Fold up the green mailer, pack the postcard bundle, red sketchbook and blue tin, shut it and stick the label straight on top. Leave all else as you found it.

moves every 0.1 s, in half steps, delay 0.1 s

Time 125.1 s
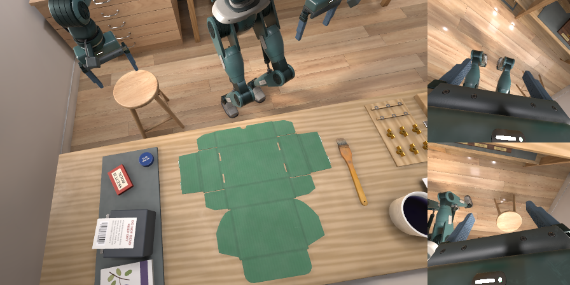C566 R411626364499600500413499450110e419572438 L573638413500600499413499450110e637599450

hold
R508502497
R536512488501496494500
R584526475503488488500
R637540469506482481500
R685548476508476474500
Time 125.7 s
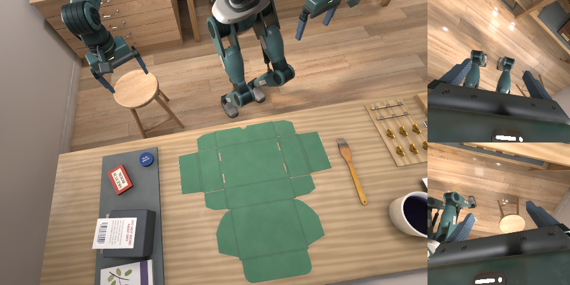C566 R423629360505600502416505445110e418574436 L573638413500600499413499450110e637599450

R722548495510472467500
R741540524515470464500e507562427
R741524557518470461500e513566428
R718508586519470463500e516570435
R685494603519472466500e519574443
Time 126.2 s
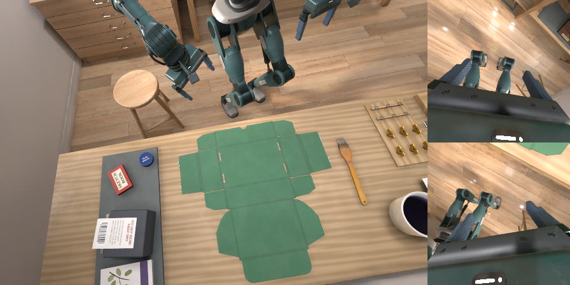C566 R482639365532593519439535429110e420588418 L573638413500600499413500450110e637599450

R647484605518476471500
R608480594518482477500
R570482573512486483500
R537488542507492490500e509522488
R515494516e504510495
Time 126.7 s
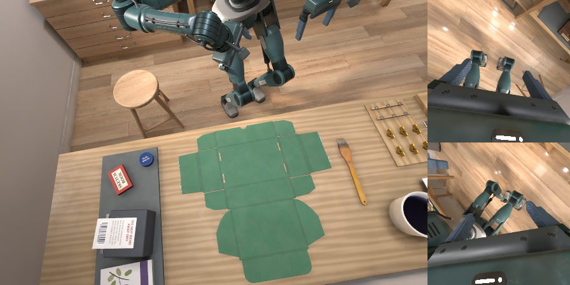C566 R512636388545581538461555426110e424604407 L573638413500600499413499450110e637599450

Re502504499
hold
hold
R500500503500498500500
R504502509497496502500
R512504516490494510500e517538480
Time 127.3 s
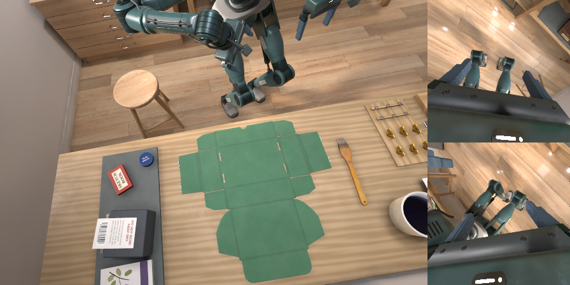C566 R513636390545581539463556426110e425605406 L573638413500600499413499450110e637600450

R516504518484492515500e528556467
R516502515481494514500e532552466
R514498509484498509500e528534474
R508498504492500503500e518516487
hold
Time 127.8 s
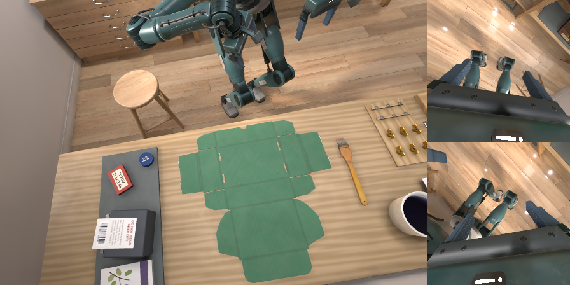C566 R517636393535589529461542418110e431616399 L573638413500600499413499450110e637599450

hold
hold
B501499499
B504496497
B508491492
B513486487
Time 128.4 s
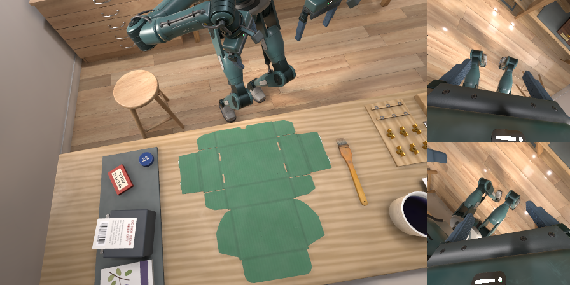C566 R516636392535589529461542418110e431616399 L573638412500600499413499450110e637599449

B518481482
B522476478
B525472475
B528468472
B531465469
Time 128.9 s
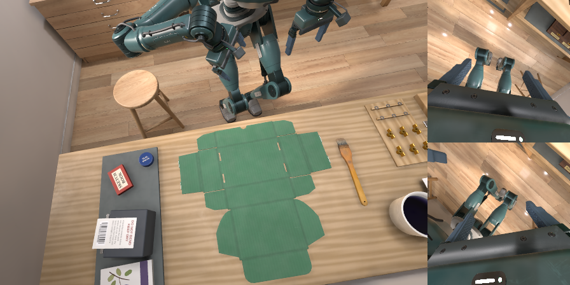C566 R503636378537589526454542422110e421616392 L561638394500600499410499457110e630599428

B533463467
B535462465
B535461465
B535461465
B533462466
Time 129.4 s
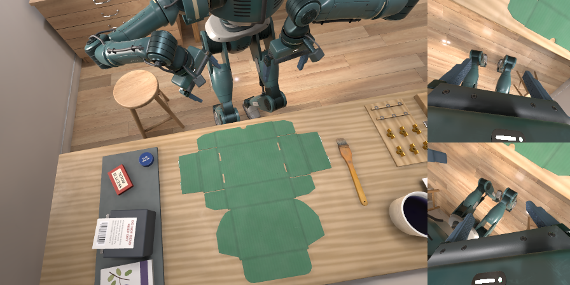C566 R481636357540589521445542428110e401616381 L540638365500600499405499469110e612599392

B532464467
B530467470
B527470473
B524473476
B520478479
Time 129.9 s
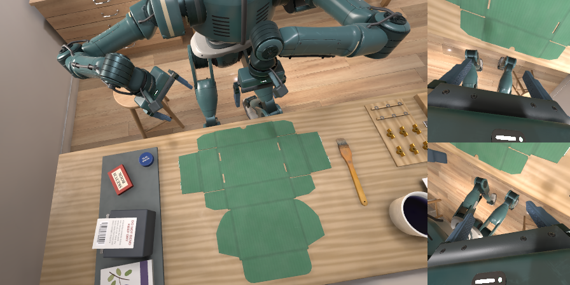C566 R458636341543589517437542435110e381616374 L518638342500600499402500480110e592599360

B516483484
B512488489
B507493494
hold
hold
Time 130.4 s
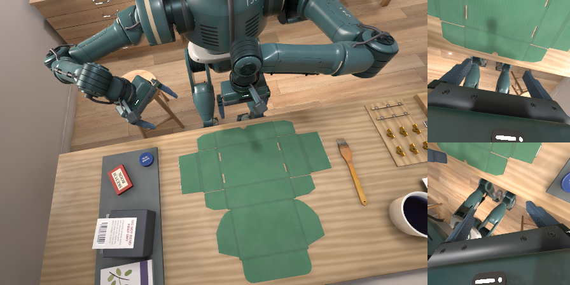C566 R448636335543589515434542437110e371616371 L508638334500600500401500484110e581599345

hold
hold
hold
R535510504502510509460 L505510474498500511460e522494509
R572522509504520519460 L512522446497500522460e543504517
R596528508505524524460 L517528427496500531460
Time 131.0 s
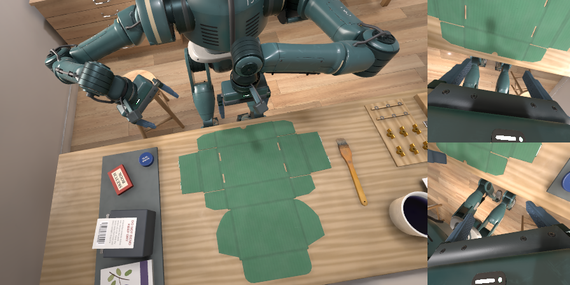C566 R451637336542590514432541439110e373618368 L509639332497600499401497484108e583599346

R600528510505526526460e593526385 L517530422495500534460
R601528511505528526460e592486393 L515528421494498532460
R601528511505528526463e598466401 L518530421494498532460
R598530511506528525500e607464412 L517528420494500535460
R600528513506528525500e615464423 L517528420492500533460
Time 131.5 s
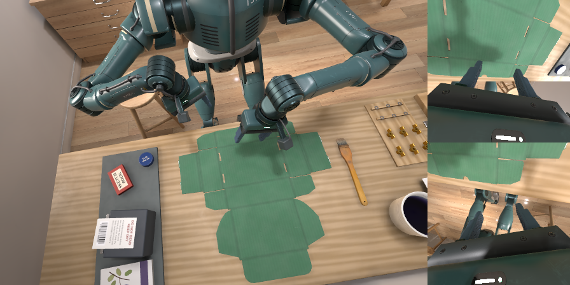C566 R477644338522597511412525459065e397623339 L513646312469595495406468484063e594609351

R601528511506530525500e619460435 L516526425493498530460
R600528510505528524500e628470451 L515522436495498526460
R594528512505526524500e624470464 L509514463498500517464
R584524512504524519500e609466478 L503504488
R552514506501516512500
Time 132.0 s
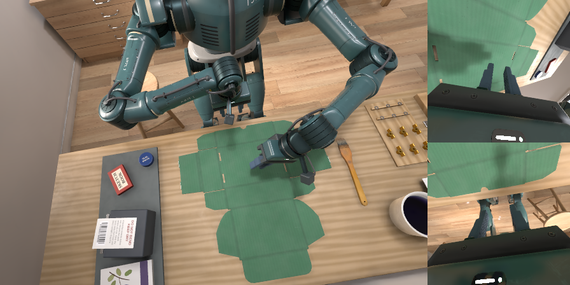C566 R503652341502599513401504483046e430613323 L517652295446584491417446486018e597619354

R518504501
R500500500502502499500
hold
R500504500 L499504498
R502528499 L487522490499502506500
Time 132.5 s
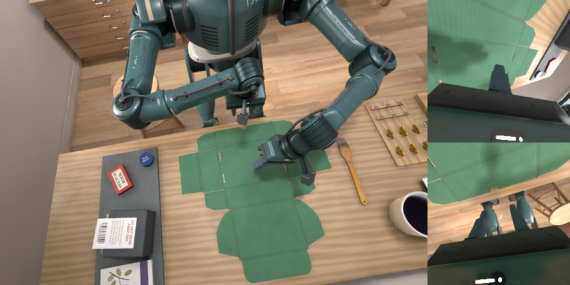C566 R510654342498599514400499491046e438611322 L517652295446584491417445486000e597619354

R500552497500502500500 L474544482498504511500
R499562498 L473558480498504514500
R499560498500502500500 L480560483498502514500
R500548497 L493550490
R499536496 L504538499
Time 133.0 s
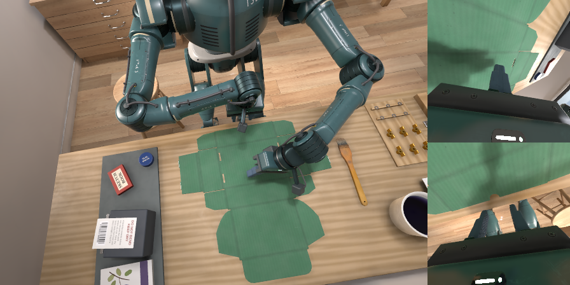C566 R510666342498599514400499492046e437617323 L512663291439579491422438489000e593627354

R500520497 L511530502
L514534502
L514534502
L514534502
L514532502504500495500
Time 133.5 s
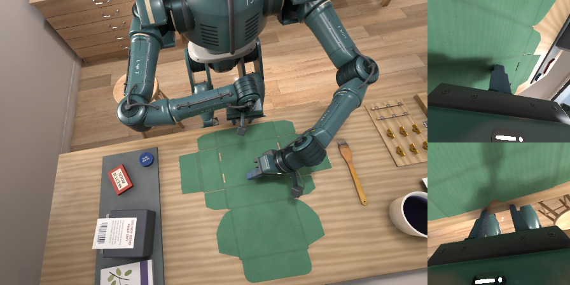C566 R510669342499599513400500492046e437619323 L512667290436576490425435490000e593630356

hold
hold
R503508488
R507504480 L514532502
R508502477
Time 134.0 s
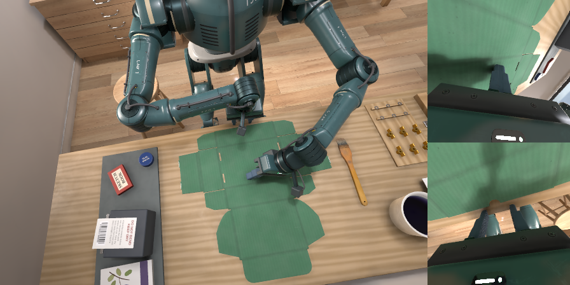C566 R510669341499599514400500492046e437619323 L512667290435575490425434491000e593631356

R505502484500502500500
R502498489502502489500
R500496490503500478500
R497496490500486480500
R497498490496474488500
